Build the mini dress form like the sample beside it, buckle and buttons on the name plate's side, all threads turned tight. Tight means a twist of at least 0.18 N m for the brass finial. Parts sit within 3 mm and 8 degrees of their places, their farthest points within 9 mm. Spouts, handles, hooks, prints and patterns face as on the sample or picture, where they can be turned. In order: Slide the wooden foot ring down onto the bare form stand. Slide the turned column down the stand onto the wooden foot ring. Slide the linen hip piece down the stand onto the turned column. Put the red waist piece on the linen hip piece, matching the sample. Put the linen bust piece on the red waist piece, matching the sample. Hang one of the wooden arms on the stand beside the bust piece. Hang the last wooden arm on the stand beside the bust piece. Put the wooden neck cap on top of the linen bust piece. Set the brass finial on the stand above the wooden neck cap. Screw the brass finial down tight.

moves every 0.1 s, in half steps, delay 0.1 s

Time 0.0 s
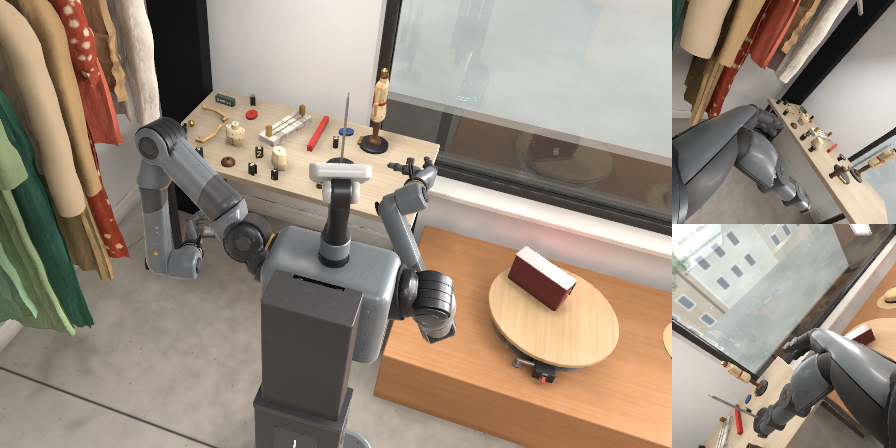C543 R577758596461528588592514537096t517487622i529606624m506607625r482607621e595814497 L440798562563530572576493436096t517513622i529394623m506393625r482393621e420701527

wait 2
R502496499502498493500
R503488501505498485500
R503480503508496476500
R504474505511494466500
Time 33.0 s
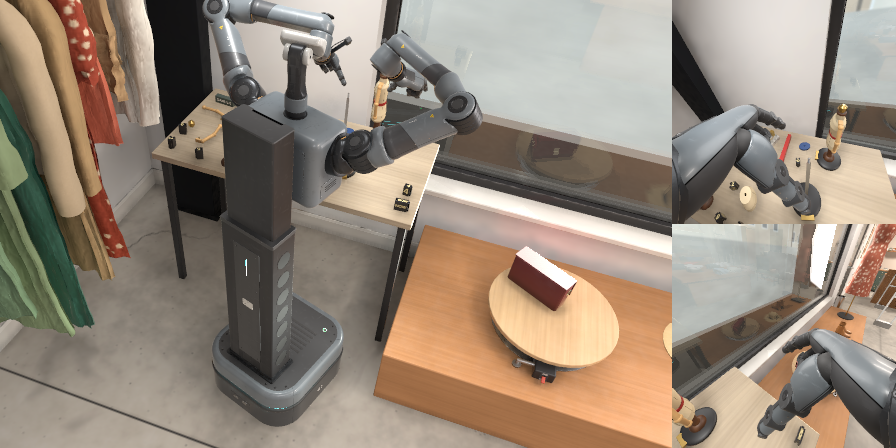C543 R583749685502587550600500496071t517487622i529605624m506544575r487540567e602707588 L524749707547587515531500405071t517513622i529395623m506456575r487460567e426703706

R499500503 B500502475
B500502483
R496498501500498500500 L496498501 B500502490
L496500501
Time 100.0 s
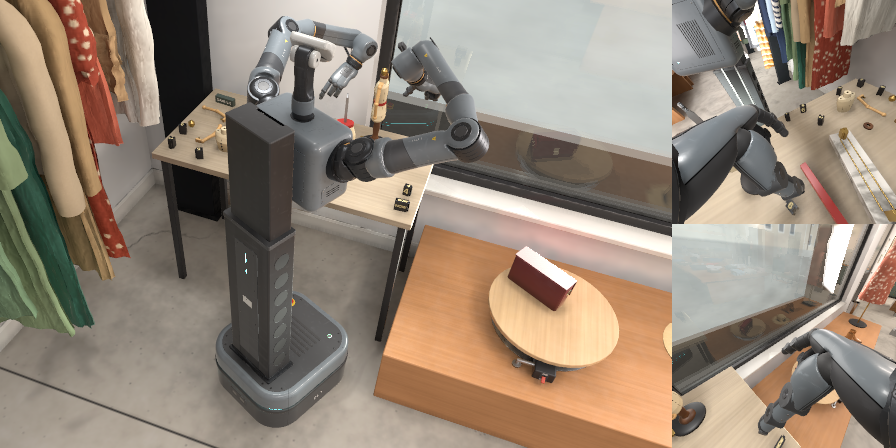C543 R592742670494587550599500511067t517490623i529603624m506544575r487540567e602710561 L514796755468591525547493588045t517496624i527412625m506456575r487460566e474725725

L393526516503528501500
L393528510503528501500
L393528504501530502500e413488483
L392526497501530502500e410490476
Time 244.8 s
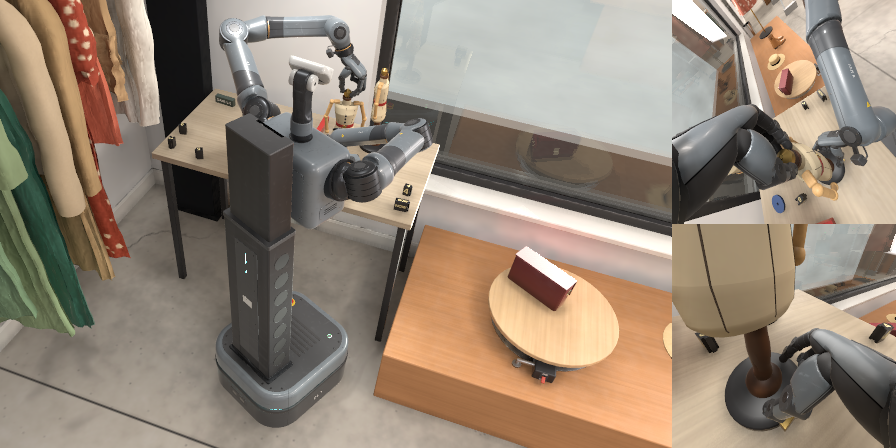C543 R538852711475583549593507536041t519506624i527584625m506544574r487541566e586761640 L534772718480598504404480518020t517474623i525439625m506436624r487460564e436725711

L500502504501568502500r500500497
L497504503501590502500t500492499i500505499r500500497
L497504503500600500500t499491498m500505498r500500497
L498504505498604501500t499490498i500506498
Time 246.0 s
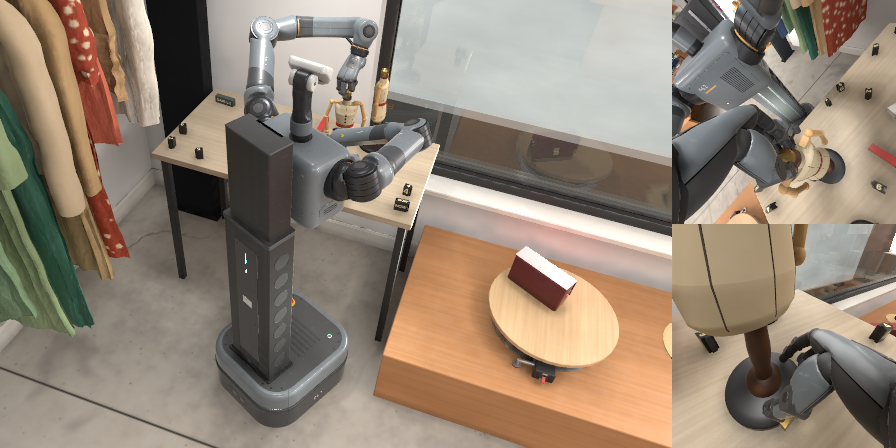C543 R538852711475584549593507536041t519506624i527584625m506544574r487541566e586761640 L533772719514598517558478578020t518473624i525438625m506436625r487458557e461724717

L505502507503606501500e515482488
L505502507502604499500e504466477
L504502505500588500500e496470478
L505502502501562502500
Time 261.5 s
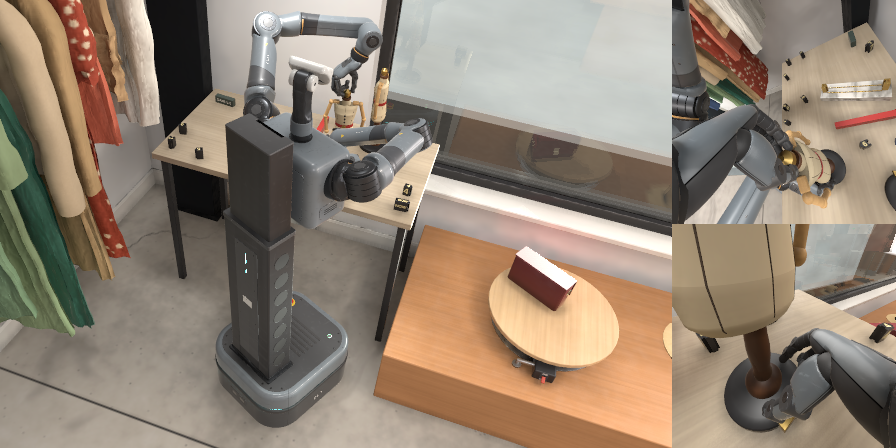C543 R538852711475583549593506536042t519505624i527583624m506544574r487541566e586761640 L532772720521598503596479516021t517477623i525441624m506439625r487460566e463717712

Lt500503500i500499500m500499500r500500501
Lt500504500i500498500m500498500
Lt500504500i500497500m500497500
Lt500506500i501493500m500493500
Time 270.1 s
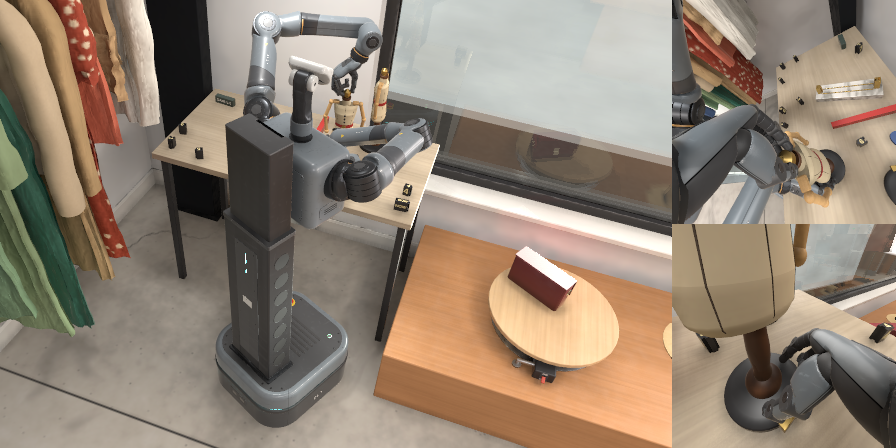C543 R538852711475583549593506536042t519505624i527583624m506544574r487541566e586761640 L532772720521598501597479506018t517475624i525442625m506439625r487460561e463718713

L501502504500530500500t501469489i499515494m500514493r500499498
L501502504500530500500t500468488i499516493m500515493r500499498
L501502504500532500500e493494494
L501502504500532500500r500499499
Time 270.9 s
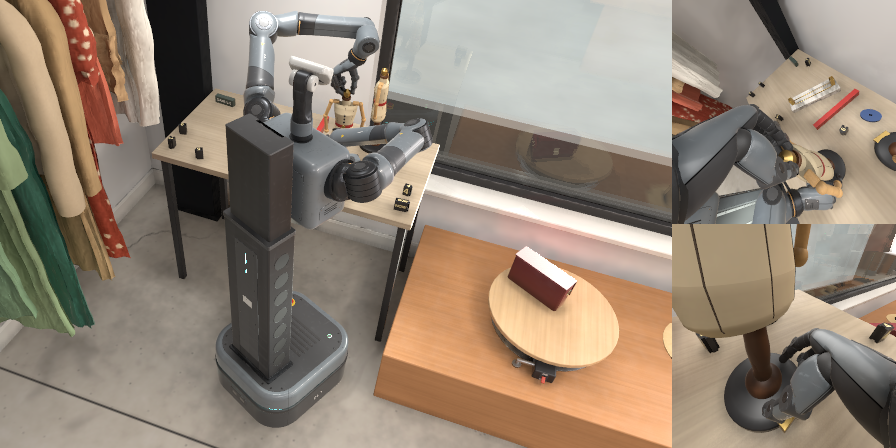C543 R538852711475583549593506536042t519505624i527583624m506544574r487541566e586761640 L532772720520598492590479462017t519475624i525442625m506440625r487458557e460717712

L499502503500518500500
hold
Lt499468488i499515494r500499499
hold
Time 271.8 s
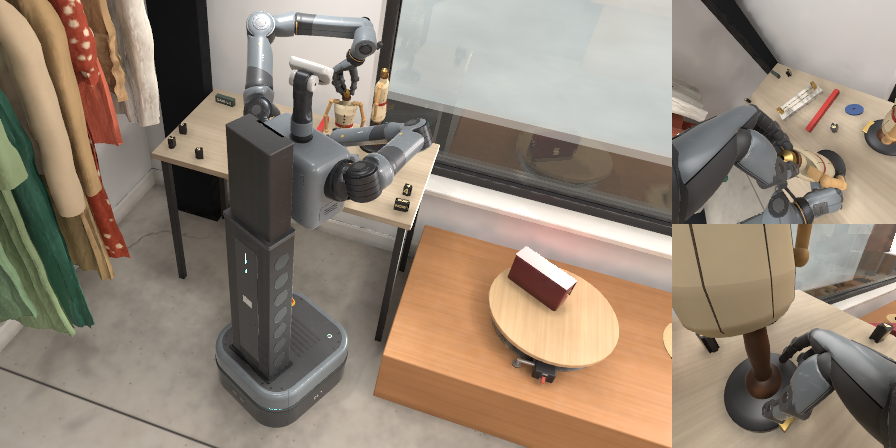C543 R538852711475583549593506536042t519505624i527583624m506544574r487541566e586761640 L533772721517598488579479442017t519475624i525442625m506440625r486457556e458718712

L501502502500532500500
L499502503500532500500e484498497
L499502503500532500500
L499502503500530500500
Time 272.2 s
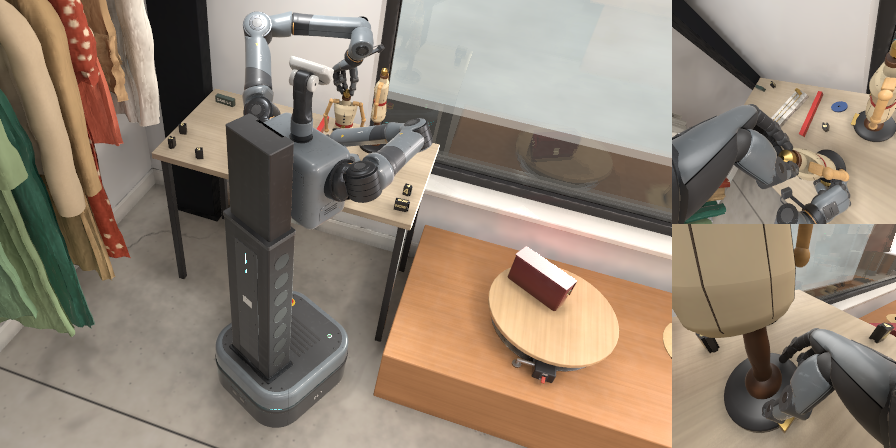C543 R538852711475583549593506536042t519505624i527583624m506544574r487541566e586761640 L533772721513598484563479425017t518475624i525442625m506440625r486457556e455718712

L499502503497530499500
L499502503497532499500t497468488
L499502503500532500500
L499502503500530500500
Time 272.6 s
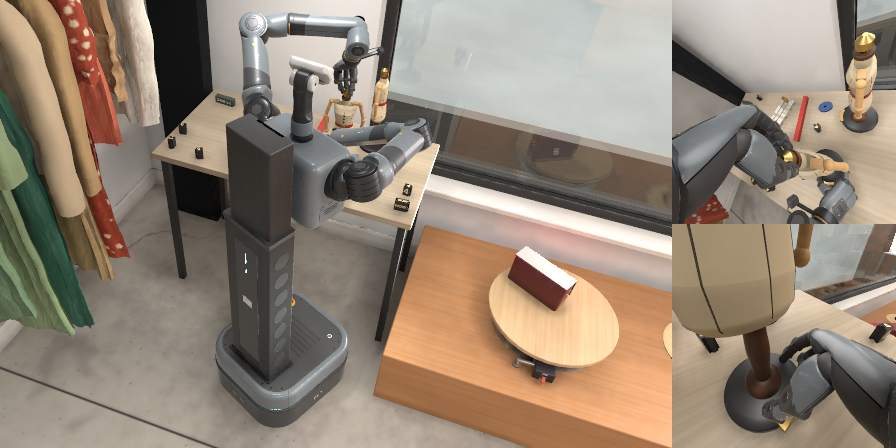C543 R538852711475583549593506536042t519504624i527583624m506544574r487541566e586761640 L533772721510598481545479413017t518475624i525442625m506440625r486457556e452719712

L499502503498520501500
hold
hold
L498502501499514498500
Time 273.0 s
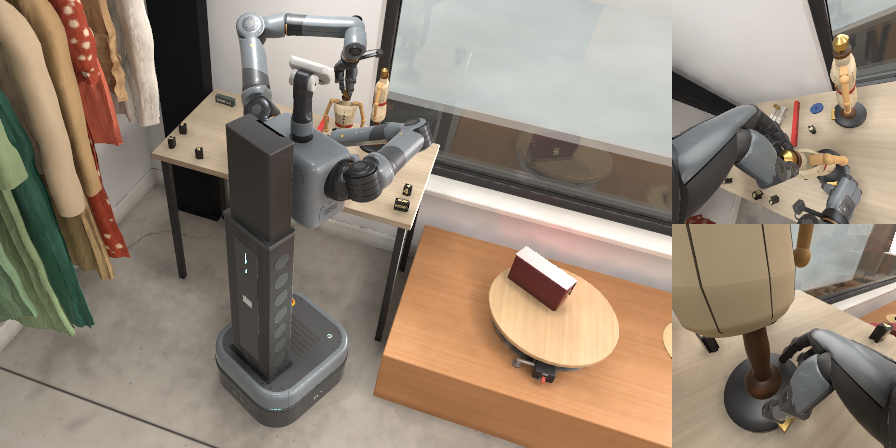C543 R538852711475583549593506536042t519504624i527582624m506544574r487541566e586761640 L533772721506598480532479408017t518475624i525442625m506440625r486457556e450720713

L498502501499526498500
L498502501500532500500
L499504503498532501500t496468488
L499504503498532501500e480506497
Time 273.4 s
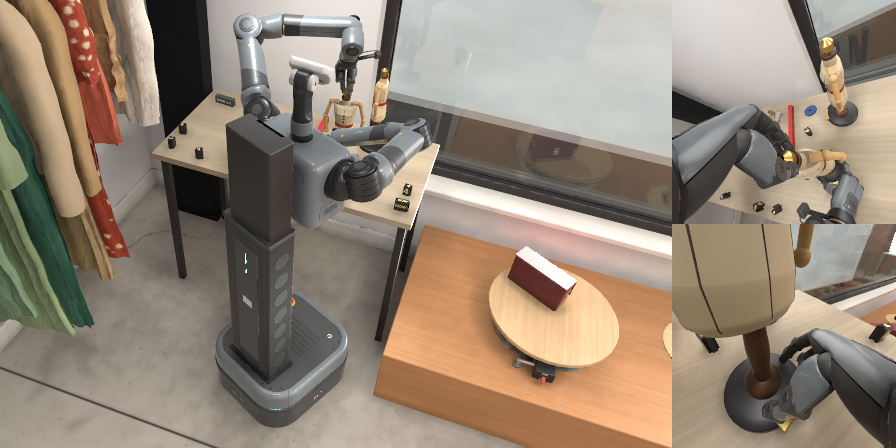C543 R538852711475583549593506536042t519504624i527582624m506544574r487541566e586761640 L533772721504598480518480404017t518474624i525442625m506440625r486457556e448721713

L498502501498532501500
L498502501498532501500
L499504503497534499500
L499504503499534498500t494469488
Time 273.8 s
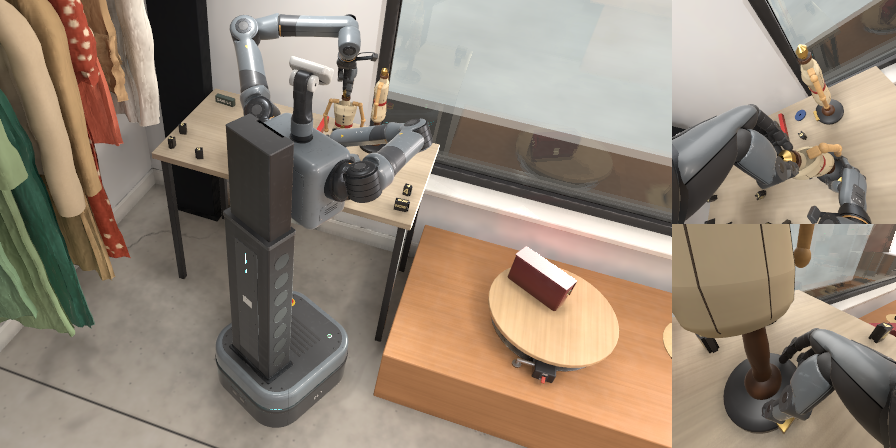C543 R538852711475583549593506536042t519504624i527582624m506544574r487541566e586762640 L534772720498598479496479402017t519474624i525442625m506440625r486457556e445722713

L497504503499532498500
L497504503498532501500
L497504503498530501500
L497504503498520501500
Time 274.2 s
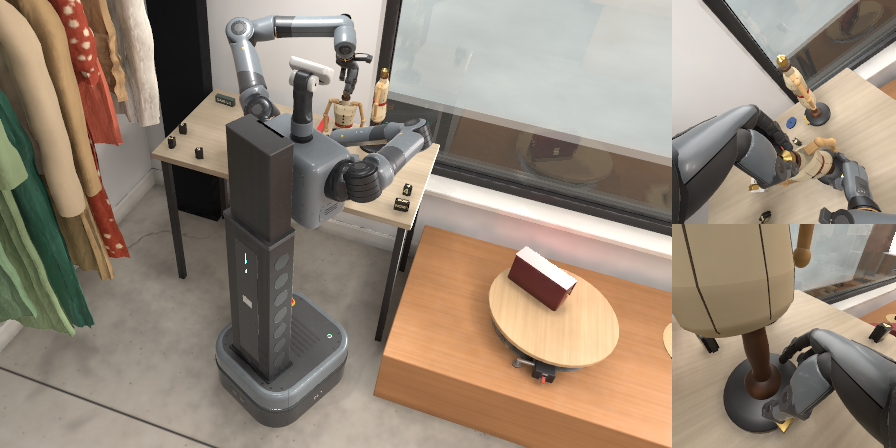C543 R538852711475583549593506536042t519504624i527582624m506544574r487541566e586762640 L534772720494598481473480406016t518474624i524442624m506440625r486457556e441724713

hold
hold
L500502504500500500500
hold
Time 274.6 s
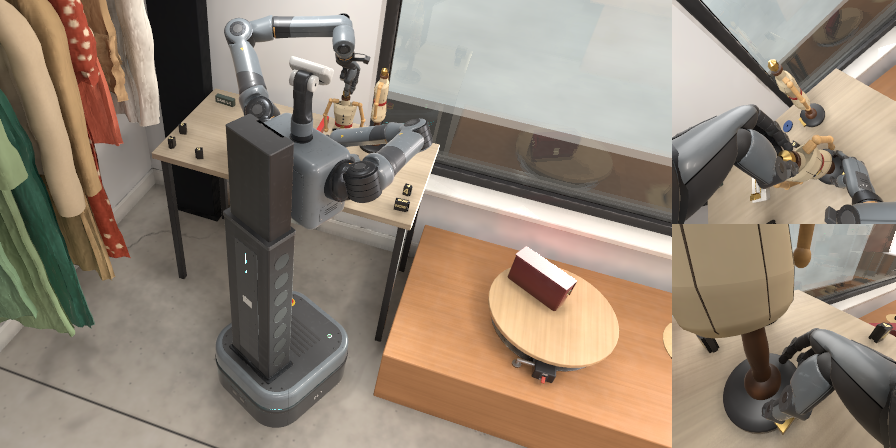C543 R538852711475583549593506536042t519504624i527581624m506544574r487541566e586762640 L534772720492598481465480408016t519474624i524442624m506439625r486457556e441725713

hold
Lt493469488i499513495
Lt495474491i499511496m500513494
L496502506497502499500t497489497i500505498m500506498
Lt500501500i500499500m500501500
L496502506496502500500m500499500
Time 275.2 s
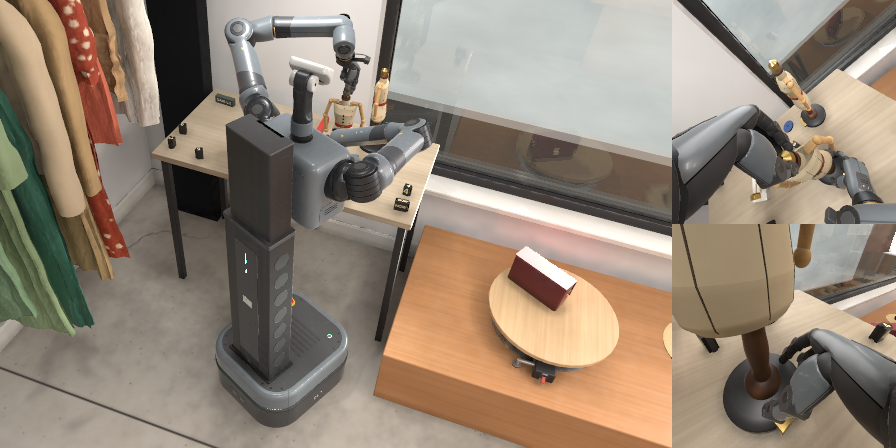C543 R538852711475583549593506536042t519504624i527581624m506544574r487541566e586762640 L534772720492598482466480408017t519474624i524442624m506439625r486457556e441725713

Lt499501500i500499500m500498500
Lt499501500i500499500m500498500
Lt499503500i500496500m500495500r500500501
Lt498508499i501488499m500489499r500501505
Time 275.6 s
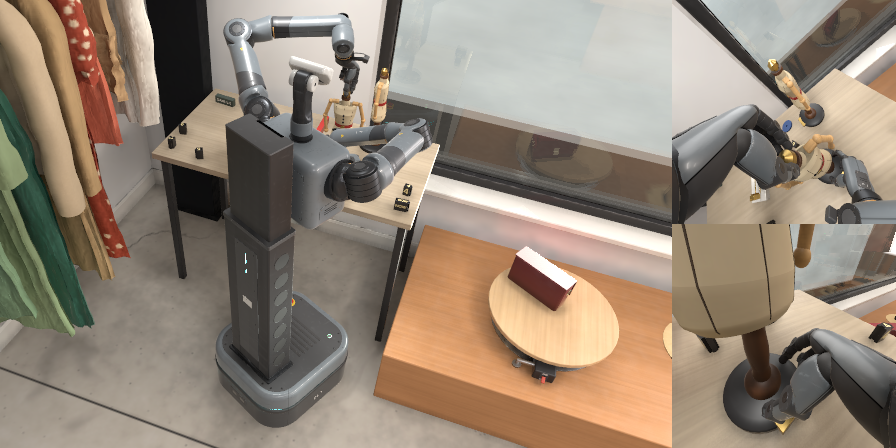C543 R537852711475583549593506536042t519504624i527582624m506544574r487541566e586762640 L534772720492598480465479409022t519477624i525439625m506437625r486457556e440725713

L500502504500500500500t498509499i501485499m500489499
Lt499504500i501489500r500501505
Lt499499500i500496500r500501505
Lr500501505
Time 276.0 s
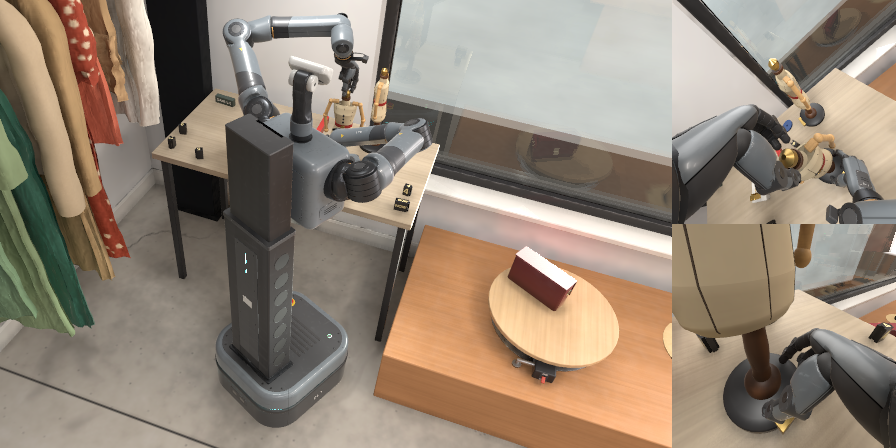C543 R537852711475584549593506536042t519504624i527582624m506544574r487541566e586761640 L533772720492598481465479409043t517485623i526425624m506425624r487458561e440726713

Lt500498500i500501500
Lr500501502
Lt500499500
L503500501
hold
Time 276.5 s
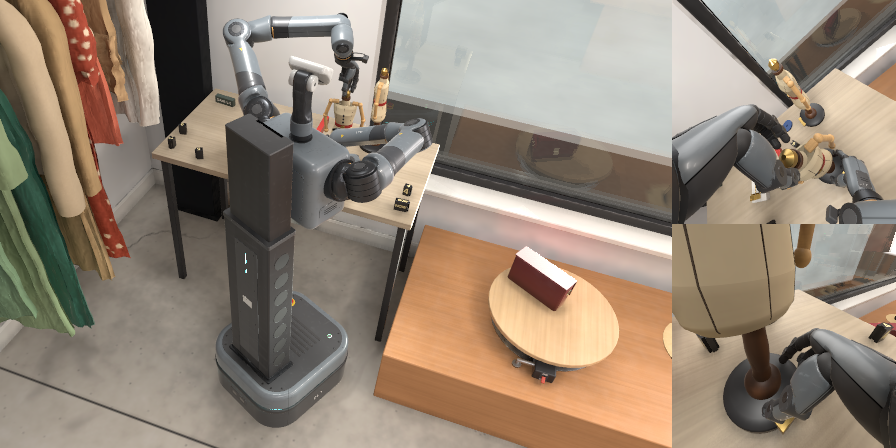C543 R537852711475583549593506536042t519504624i527582624m506544574r487541566e586762640 L533772720492598481465479409041t517482623i526425624m506425624r487460567e440726713

hold
L501502504
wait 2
L501508502509496497500t500501500i500499500m500499500
L500514500517492494500
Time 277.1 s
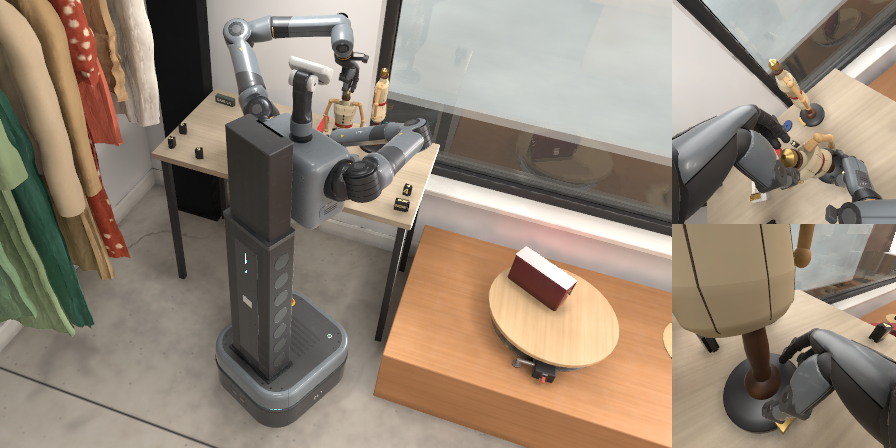C543 R537852711475583549593506536042t519504624i527582624m506544574r487541566e586762640 L533772720493598481465480408041t517482623i526425624m506425624r487460567e440726713

L499516498521494492500
L500518500521496492500
L500518500521498492500
L500516500519500493500
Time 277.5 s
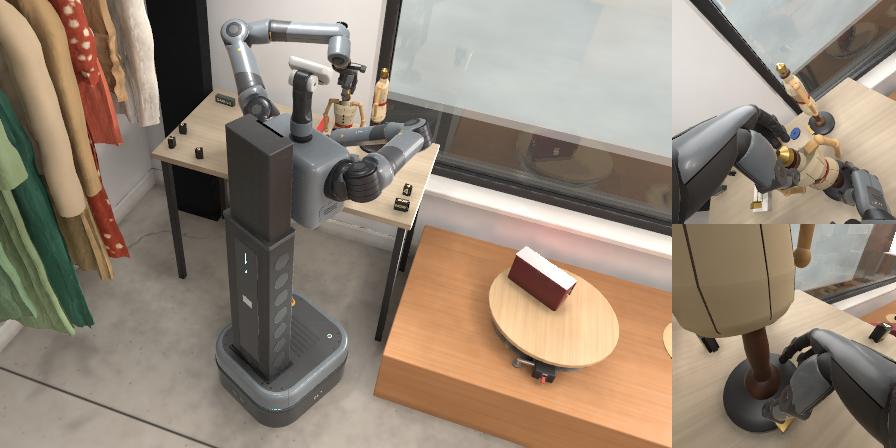C543 R537852711475583549593506536042t519504624i527582624m506544574r487541566e586762640 L533775720499600497468496405042t517483623i526424624m506424624r487460567e438726712

hold
hold
L503502503500500500500
hold
Lt500497500i500502500m500502500
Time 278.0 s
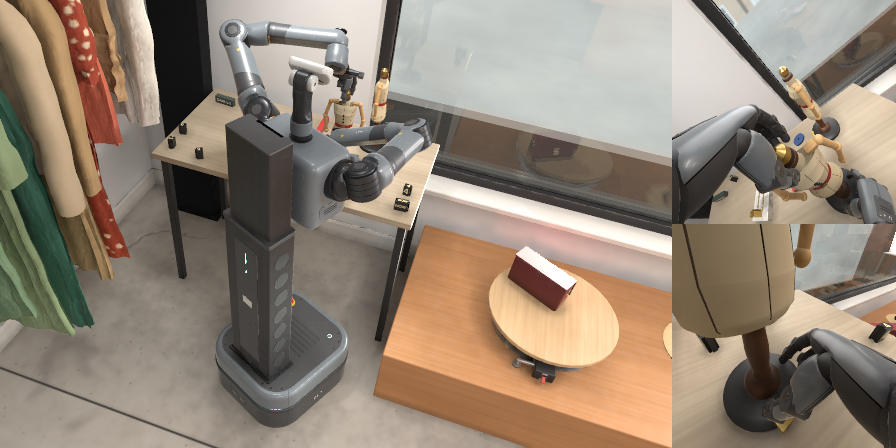C543 R537852711475583549593506536042t519504624i527582624m506544574r487541566e586762640 L533777720502600504468504405042t517483623i526424624m506424624r487460567e437726712

L501502502t500495500i500504500m500505500
L501504502i500504500
Lt500496500i500504500m500505500
Lt500496500i500504500m500505500
Lt500501500i500504500m500505500
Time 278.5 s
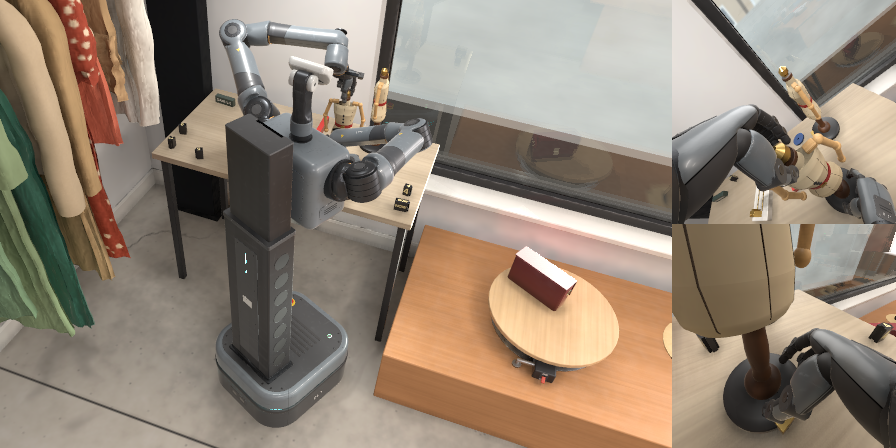C543 R537852711475583549593506536042t519504624i527582624m506544574r487541566e586762640 L533777720502600504468504405033t517478623i526429624m506429624r487460567e437726712

Lt500502500i500504500m500505500
Li500504500m500505500
Li500504500m500505500
Li500504500m500502500
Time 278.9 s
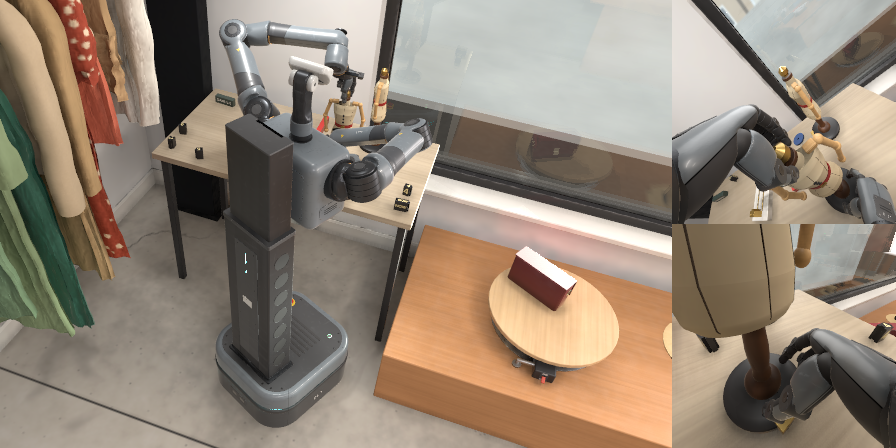C543 R537852711475583549593506536042t519504624i527582624m506544574r487541566e586762640 L533777720502600504468504405028t517479624i525434624m506435625r487460567e437726712

Li500504500m500499500
Lt500490498i500503499m500504498r500500499
Lt501482497i500506498m500508497r500500497
Lt502480495i499508497m500510496
Lt502479495i499510497m500510496r500500497
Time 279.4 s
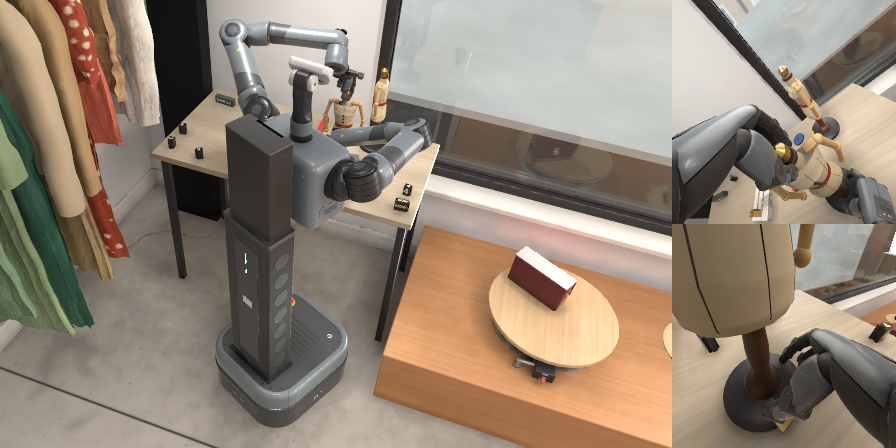C543 R537852711475583549593506536042t519504624i527582624m506544574r487541566e586761640 L533777720502600503468504405023t517477623i525436624m506437624r487460565e437726712

Lm500511496r500500497
L503500503501492502500t502479494i499511496r500500497
L503500503501484502500m500511495r500500497
L503500503500480500500t502478494r500500497
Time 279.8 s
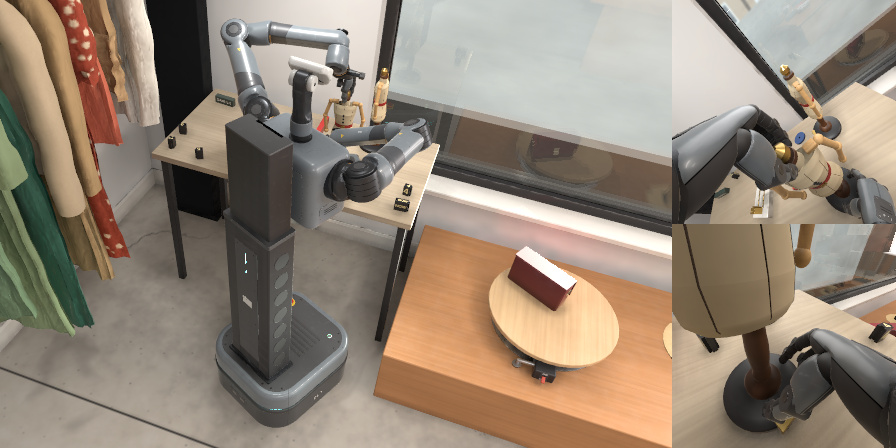C543 R537852711475584549593506536042t519504624i527582624m506544574r487541566e586762640 L533777720501600504472504404023t516476623i525437624m506437625r487460561e438725712

L501500504500480500500t503477494m500512495
L501500504500480500500t505474492i499512496m500513494r500499498
L501500504500482500500t506471490i499513495m500515493
L501500502500488500500i499513496r500499499
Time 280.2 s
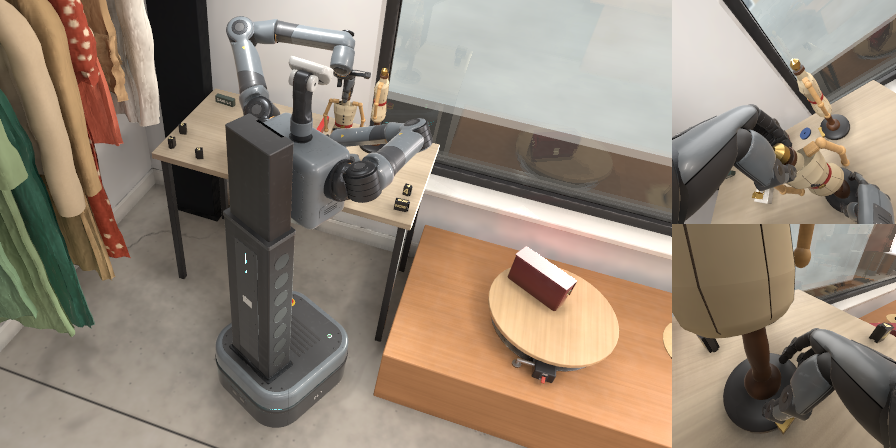C543 R537852711475583549593507536042t519504624i527582624m506544574r487541566e586761640 L533777720500600504486504401022t514476623i525437624m506437624r487459558e443723713

Lr500499499
Lt508471490r500499499
hold
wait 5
L501500504500492500500t509471490i499513495r500499500
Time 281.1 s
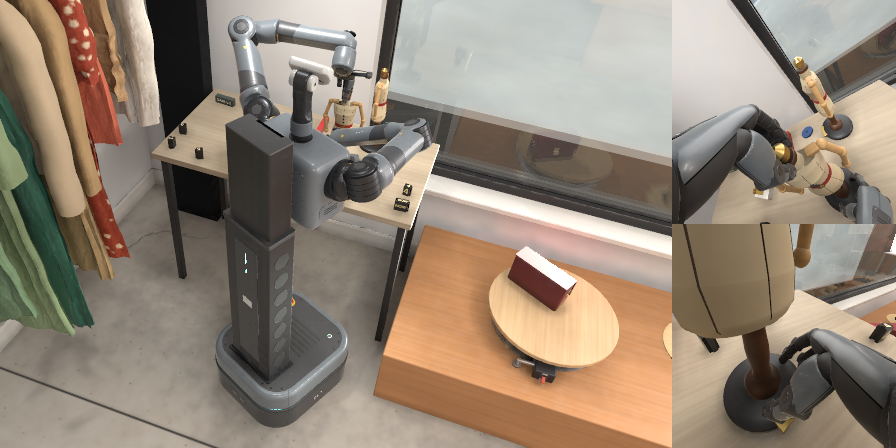C543 R537852711475583549593506536042t519504624i527582624m506544574r487541566e586761640 L533777720500600504489504401022t514475623i525437624m506437625r487458557e444723713

L500498504500486500500
L500498504500486500500
L501500504500486500500
hold
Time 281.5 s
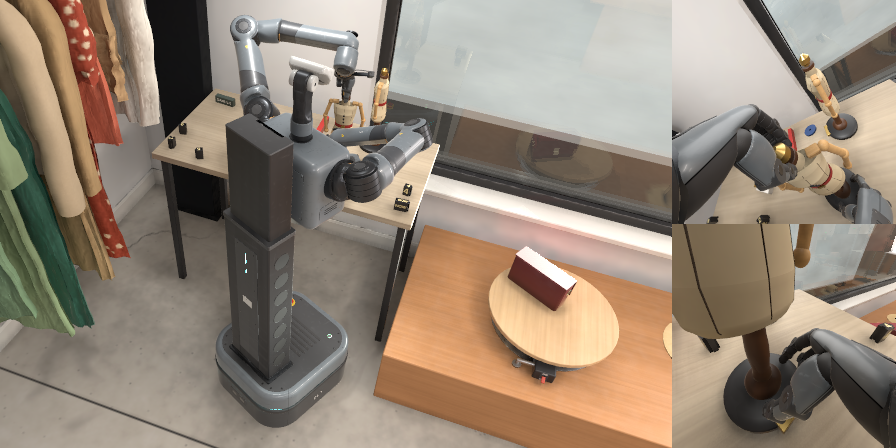C543 R537852711475583549593507537042t518505623i527582624m506544574r487541566e586761640 L533777720500600504497504400022t516476623i525437624m506438624r486457557e446722713

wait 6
L503500503
hold
hold
L503500503499494498500e505492496
L503500503499488498500
L503500503500486500500
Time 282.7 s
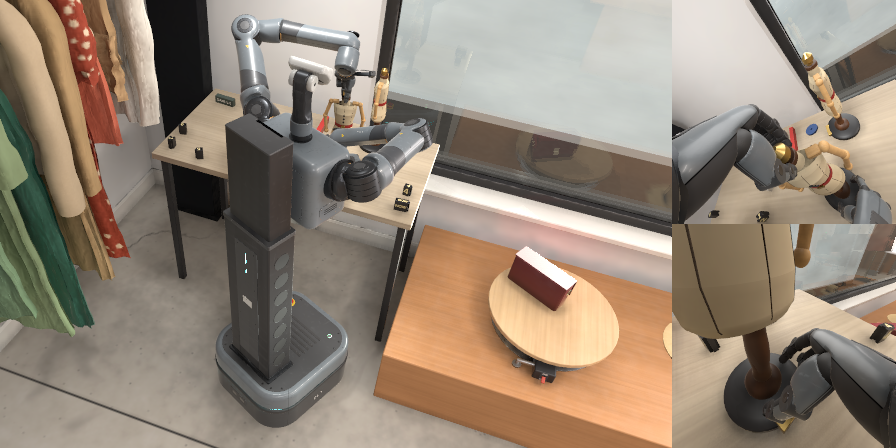C543 R537852711475583549593507537042t518505623i527582624m506544574r487541566e587761639 L533777720501600504500504400022t515476623i525437624m506437624r486457557e447721713

L503500503498488501500t510471490
L501500504498492501500
Lt504472490i499512496
hold
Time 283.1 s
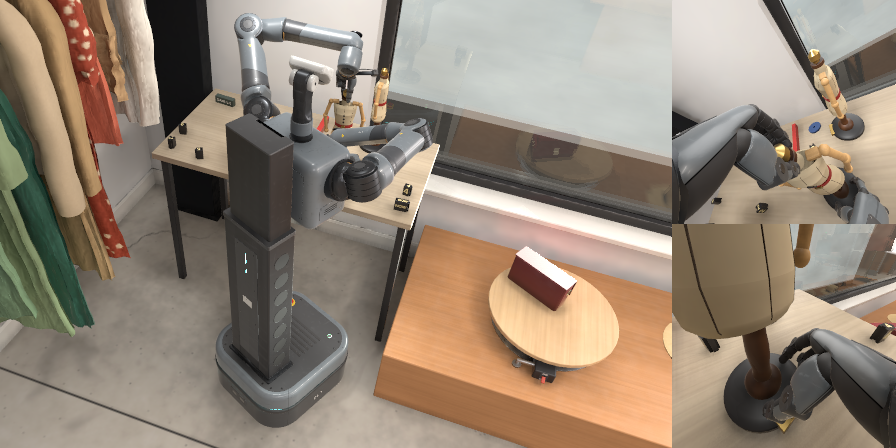C543 R537852711475583549593507537042t518505623i527582624m506544574r487541566e586761640 L533777720500600503508503400021t521475623i525438624m506437624r486457557e449720713

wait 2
Lt502472490
Lt501479494i499509497m500512495
Lt500493498i500503499m500504498
Lt500501500i500499500m500499500
Li500499500m500499500
Lt501501500i500498500m500499500
Lt501501500i500498500m500498500
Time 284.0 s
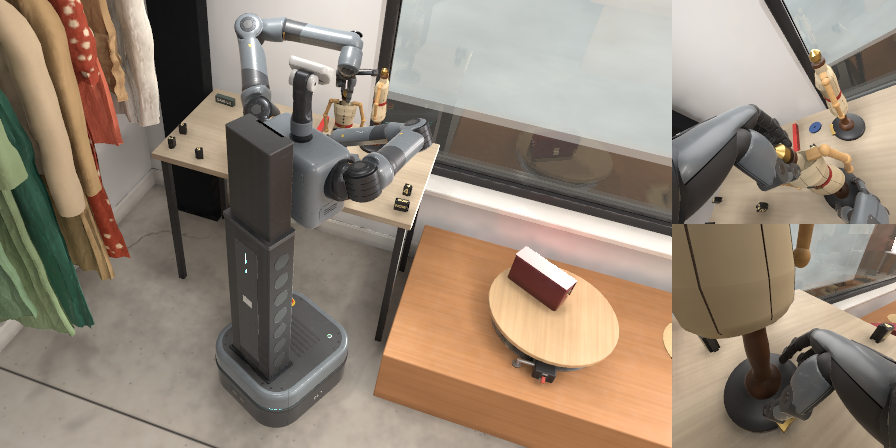C543 R537852711475583549593507537042t518505623i527582625m506544574r487541566e586761640 L533776720500600503508503400026t520478623i525436624m506435625r486457557e449720712

Lt500505500i501494500m500493500r500501501
Lt498510500i501488501m500487500r500501505
L503502503t497513500i502484501m500484500r500503507
Lt497515500i502482500m500483500r500502507
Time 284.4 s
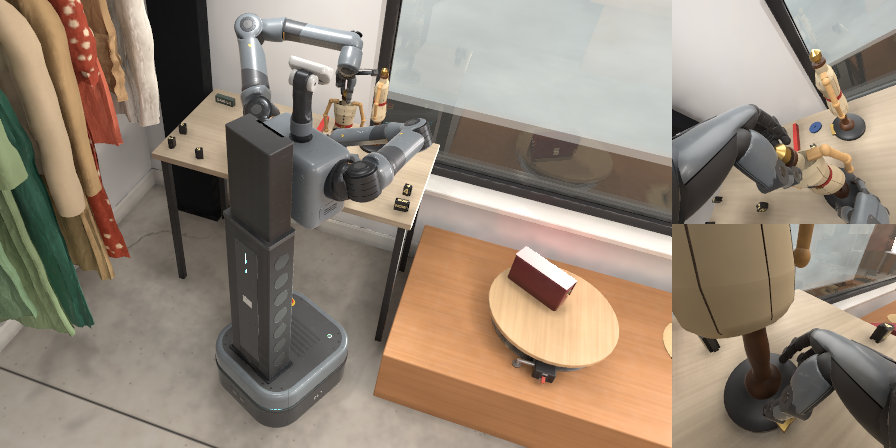C543 R537852711475583549593507537042t518505623i527582624m506544574r487541566e586761640 L533776720500600503508503400043t520485623i526426625m506425625r487458560e449720712

Lt498510500m500488500
Lt499505500i501493500r500500503
hold
Li500499500
hold
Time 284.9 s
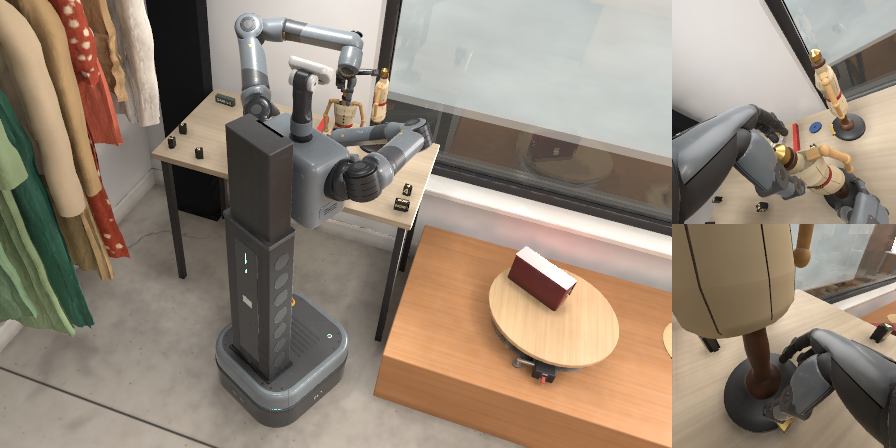C543 R537852711475583549593507537042t518505623i527582624m506544574r487541566e586761640 L533776720500600503508503400070t517497624i527410625m506410625r487460567e449720712

hold
L501502502500498500500
L501502504497490499500
L501502504494480496500
L501502504497474493500
L501500504501472491500
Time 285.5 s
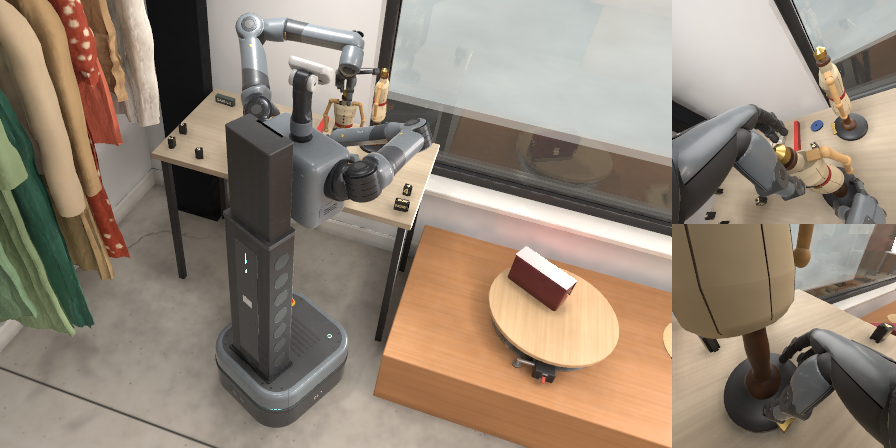C543 R537852711475583549593507537042t518505623i527582625m506544574r487541566e586761640 L533777720502600502516501401070t517497624i527410625m506410625r487460567e451720713

L501500504504470492500
L501502504505468492500
L501504502505468492500
L501504502505468492500
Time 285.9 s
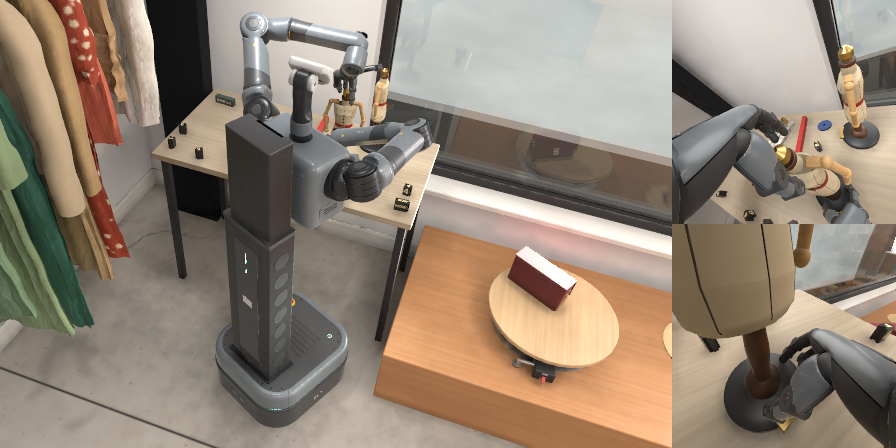C543 R537852711475583549593507537042t518505623i527582625m506544574r487541566e586761640 L533776720508600505538502407070t517497624i527410625m506410625r487460567e454719713

L501508502505468492500e519492495
L501512502506470493500e522492496
L503512503503470497500e527494498
L503514503499470498500e530490495
